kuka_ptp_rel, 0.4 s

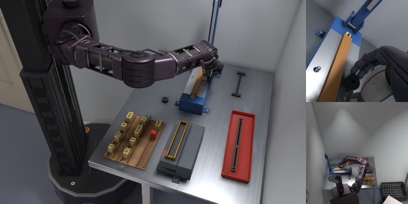R joints 105 44 -112 90 111 -43 -18, 558 -117 79, -1 0 -100, 57 82 0, 31, tips 12 17 104, 20 61 105, 5 61 105, -8 33 52, -18 33 47. Torso joints 562. Base. Camera 350 -996 778, 0 73 -68, 100 1 0

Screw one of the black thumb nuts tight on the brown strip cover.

PTP_REL {A1 -7.86, A2 -5.02, A3 11.18, A4 -15.64, A5 12.43, A6 -19.81, A7 -35.67}
GRIP(18.7)
SET_thumb({thumb_x 0.0, thumb_y 4.1, thumb_z 0.0})
SET_index({index_x 0.1, index_y -4.8, index_z 0.0})
SET_middle({middle_x -0.1, middle_y -5.5, middle_z 0.0})
SET_ring({ring_x -0.5, ring_y 0.0, ring_z 1.7})
SET_little({little_x 0.0, little_y 0.0, little_z 1.7})
